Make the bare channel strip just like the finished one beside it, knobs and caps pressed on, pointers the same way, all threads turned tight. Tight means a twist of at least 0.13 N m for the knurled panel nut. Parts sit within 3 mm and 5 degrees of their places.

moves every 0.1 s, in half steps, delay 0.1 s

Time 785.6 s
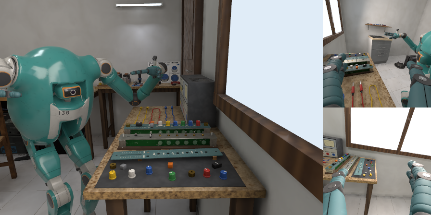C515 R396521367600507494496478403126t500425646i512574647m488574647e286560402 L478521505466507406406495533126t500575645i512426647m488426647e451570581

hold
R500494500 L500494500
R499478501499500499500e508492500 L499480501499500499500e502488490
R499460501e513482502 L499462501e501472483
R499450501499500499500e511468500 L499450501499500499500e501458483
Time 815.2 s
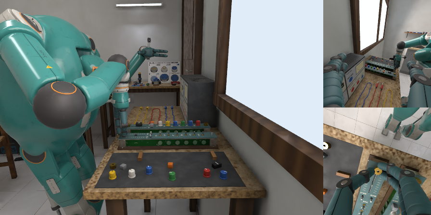C515 R463565415500600500469500595006t500487645i512509646m488511647e451524343 L487496526529508404404495471126t500575645i512426647m488426647e420543565

hold
R500500500500494500500t500506498i500496499m500494498e505490497
R500498500500482500500t500502499i500499499m500498499e514472492
R500496500500442500500t500499500i500501500m500501500e520458491
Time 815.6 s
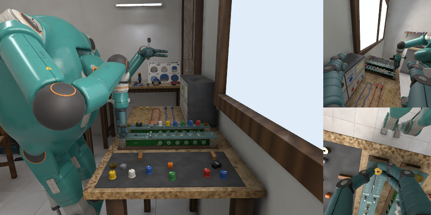C515 R463565415500600500467500594006t500487645i512510646m488511647e452521343 L487496526529508404404495471126t500575645i512426647m488426647e420543565

R501496502500404500500t500498500i500502500m500502500
R501498502500388500500t500497500i500503500m500503500
R501498502500384500500t500496500i500504500m500504500
R501498502500384500500
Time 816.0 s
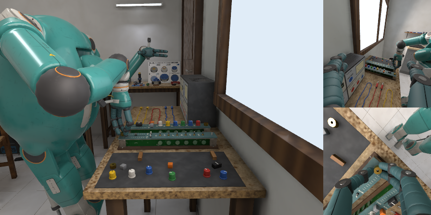C515 R463564416500600500414500551012t500484645i512513646m488514647e455513341 L487495526529508404404495471126t500575645i512426647m488426647e420543565

R501500502498384501500t500499500i500504500m500504500
R501500502498384501500i500503500e515466499
R501500502500382500500t500499500
R498500501500382500500t500499500
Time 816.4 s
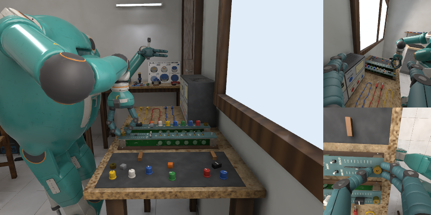C515 R463564416500600499406500467018t500482645i512517646m488518647e458507341 L487495526529507404404495471126t500575645i512426647m488426647e420543565

R498500501499384503500i500501500
R499498503500384500500
R498500501500384500500
R498500501500384500500
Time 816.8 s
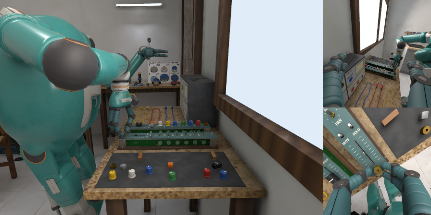C515 R463564416500600500465500406020t500481645i512518647m488518647e460502341 L487496526529508404404495471126t500575645i512426647m488426647e420543565

R500500500500384500500
R497500499498384501500
R497500499498384501500
R500500500500384500500
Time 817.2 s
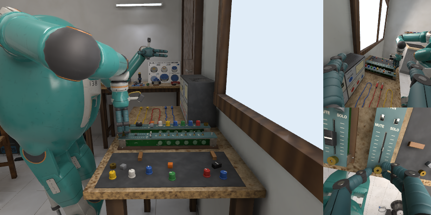C515 R463564416500600499549499413020t500481645i512518647m488518647e462497342 L487495526529508404404495471126t500575645i512426647m488426647e420543565

R499500498500384500500
R499500498500382500500
R500500500498384501500
R502500499498384501500
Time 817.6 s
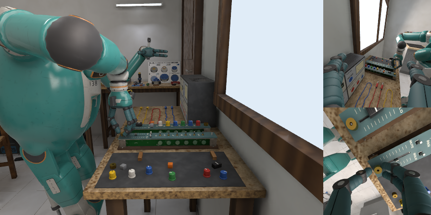C515 R462564416500600500598500482020t500481645i512518647m488518647e463493342 L487495526529508404404495471126t500575645i512426647m488426647e420543565

R501500497500384500500
R501500497500384500500
R500502500498384501500e508474507
R503502501498382501500e513464511
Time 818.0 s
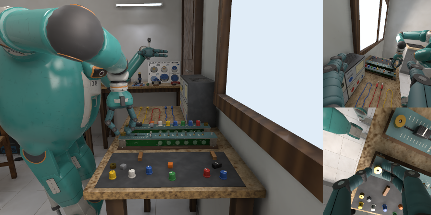C515 R462564415500600500577500563020t500481645i512518647m488518647e464488343 L487495526529508404404495471126t500575645i512426647m488426647e420543565

R503502501500392500500
R500504500500432500500
R499500498500474500500
hold
